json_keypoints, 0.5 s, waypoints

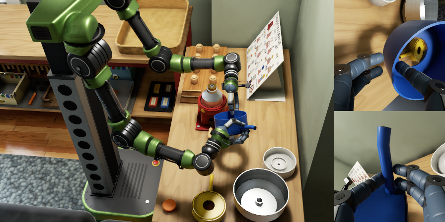R 651 -173 972, 75 64 -17, 33 -58 -74, 9, tips 0 -13 143, 12 13 146, -12 14 146. L 604 -33 917, 12 -71 -69, -18 -70 69, 17, tips 0 18 145, 12 -17 146, -12 -17 147. Base. Camera 614 -1252 2190, -17 68 -72, 98 16 -9
{"right": {"points": [560.5, -249.1, 991.6, 646.1, -164.2, 982.6, 655.7, -181.3, 960.8], "thumb": [0.0, -12.8, 143.3], "index": [11.5, 13.5, 145.7], "middle": [-11.5, 13.9, 145.8]}, "left": {"points": [589.3, 52.2, 1000.3, 600.8, -46.3, 930.1, 607.5, -20.1, 904.4], "thumb": [0.0, 17.8, 145.4], "index": [11.5, -16.6, 146.2], "middle": [-11.5, -16.7, 146.7]}, "base": [0.0, 0.0, 0.000]}

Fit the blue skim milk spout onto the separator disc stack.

{"right": {"points": [555.1, -237.9, 995.7, 642.5, -156.1, 982.8, 649.8, -168.6, 968.9], "thumb": [0.0, 13.3, 128.2], "index": [11.5, -10.3, 133.8], "middle": [-11.5, -10.3, 133.8]}, "left": {"points": [584.6, 102.0, 1055.9, 592.5, 4.8, 983.3, 593.4, 32.1, 956.9], "thumb": [0.0, 18.1, 145.0], "index": [11.5, -16.9, 146.3], "middle": [-11.5, -17.1, 146.9]}, "base": [0.0, 0.1, 0.000]}
